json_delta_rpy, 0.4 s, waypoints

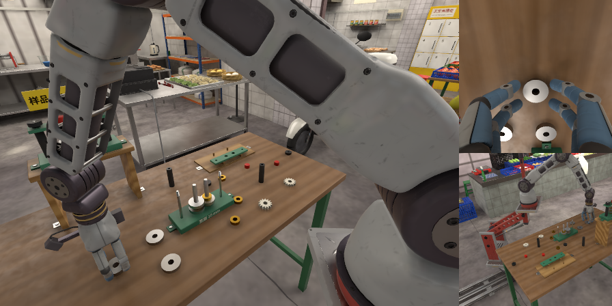R 807 -112 29, -1 0 -100, 67 -74 0, 47, tips 19 -32 147, 18 31 147, -18 30 147, -18 -31 147. Base. Camera 501 223 516, 5 -87 -49, -100 -5 -2

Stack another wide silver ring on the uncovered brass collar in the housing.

{"arm": {"position": {"x": 0.9, "y": -0.4, "z": -14.6}, "rotation": {"roll": -0.1, "pitch": -0.2, "yaw": 0.1}, "thumb": {"thumb_x": 0.0, "thumb_y": 1.1, "thumb_z": 0.0}, "index": {"index_x": 0.0, "index_y": -1.1, "index_z": -0.1}, "middle": {"middle_x": 0.0, "middle_y": 0.2, "middle_z": 0.1}, "ring": {"ring_x": 0.0, "ring_y": 1.5, "ring_z": 0.0}}}
